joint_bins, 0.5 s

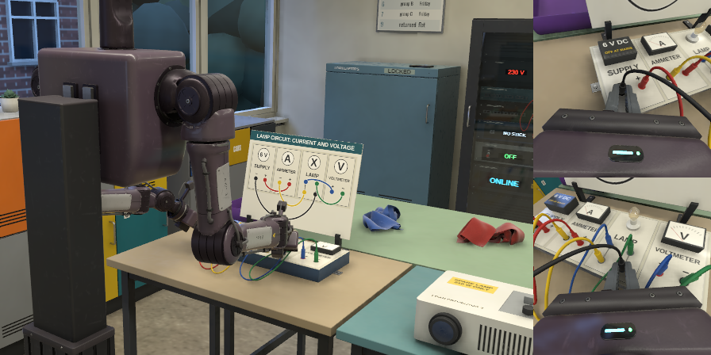R joints 0 4 -9 83 -19 -28 0, 580 -88 908, 71 37 -60, 47 -89 0, 11. L joints 2 3 8 80 -30 -29 -3, 602 194 910, 74 -30 -60, -38 -92 0, 11. Torso joints 905. Base. Camera -906 -1023 1546, 81 54 -23, 56 -83 2

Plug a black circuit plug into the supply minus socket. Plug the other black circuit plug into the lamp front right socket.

128 128 128 129 128 128 128 60 128 128 128 128 128 128 128 60 128 128 128 128
